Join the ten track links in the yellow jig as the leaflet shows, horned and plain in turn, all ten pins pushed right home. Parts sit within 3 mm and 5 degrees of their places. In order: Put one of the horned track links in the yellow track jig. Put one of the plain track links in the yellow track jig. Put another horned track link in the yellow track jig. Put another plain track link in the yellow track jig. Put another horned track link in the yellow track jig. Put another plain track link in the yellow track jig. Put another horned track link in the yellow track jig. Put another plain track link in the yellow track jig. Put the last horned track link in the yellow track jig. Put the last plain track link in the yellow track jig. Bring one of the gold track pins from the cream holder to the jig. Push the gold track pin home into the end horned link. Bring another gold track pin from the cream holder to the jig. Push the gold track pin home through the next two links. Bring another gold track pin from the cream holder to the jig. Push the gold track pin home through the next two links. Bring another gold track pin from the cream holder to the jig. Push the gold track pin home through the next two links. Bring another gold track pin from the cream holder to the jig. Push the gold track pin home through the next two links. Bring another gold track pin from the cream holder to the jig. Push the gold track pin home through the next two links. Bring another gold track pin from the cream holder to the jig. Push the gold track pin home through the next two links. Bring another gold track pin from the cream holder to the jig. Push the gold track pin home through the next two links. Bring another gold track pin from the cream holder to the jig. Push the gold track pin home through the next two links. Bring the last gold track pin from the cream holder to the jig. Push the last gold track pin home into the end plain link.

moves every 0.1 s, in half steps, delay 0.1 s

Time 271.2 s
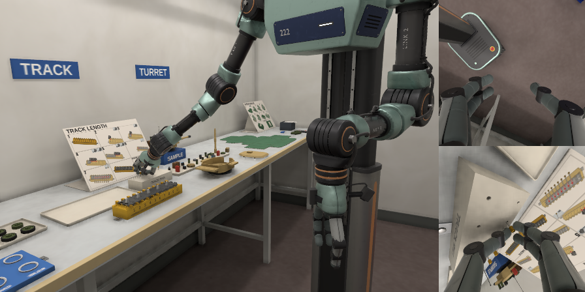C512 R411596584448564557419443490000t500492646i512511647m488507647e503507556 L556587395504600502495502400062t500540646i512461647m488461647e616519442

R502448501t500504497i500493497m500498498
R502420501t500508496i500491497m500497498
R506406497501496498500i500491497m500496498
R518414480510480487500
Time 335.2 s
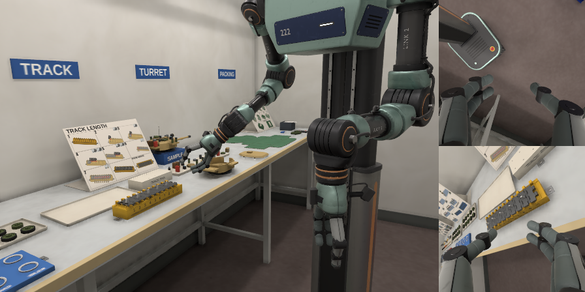C512 R470577533425566500556563554050t500466645i512534647m488533646e564496579 L556587395504600502495502400062t500540646i512461647m488461647e616519442

done
